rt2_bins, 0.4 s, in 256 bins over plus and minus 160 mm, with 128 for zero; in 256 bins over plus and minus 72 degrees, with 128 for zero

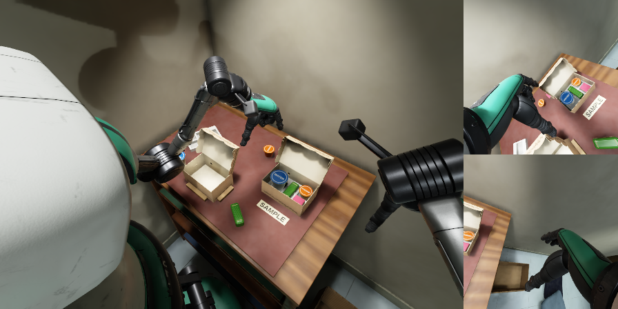R 510 -81 296, 0 0 -100, 100 0 0, 96, tips 15 -12 123, 21 106 124, 4 106 125, -13 107 122, -28 104 102. L 438 247 261, 0 0 -100, -100 -1 0, 72, tips 15 12 123, 15 -105 124, 6 -44 74, -10 -40 66, -21 -39 60. Base. Camera 180 -144 687, 26 63 -73, 89 -45 -7

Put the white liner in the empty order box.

0 128 128 128 128 128 128 0 128 128 128 128 128 128 128 128 128 128 128 128 128 128 128 126 155 137 126 129 170 129 128 115 129 128 143 129 128 128 128 128 128 128 128 128 128 128 128 128
